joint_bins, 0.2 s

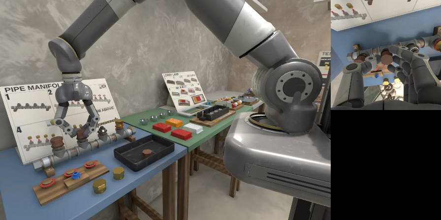R joints -14 39 -1 85 -17 66 114, 665 144 960, 0 0 -100, -50 -87 0, 29, tips 0 -25 174, 30 16 175, 0 27 178, -30 16 175. Torso joints 758. Base. Camera 119 510 1199, 45 -85 -27, -89 -47 -1

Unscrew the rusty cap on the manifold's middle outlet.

140 129 145 128 115 129 52 23 128 128 129 128 127 128 128 126 128 128 127 128 128 128 128 128
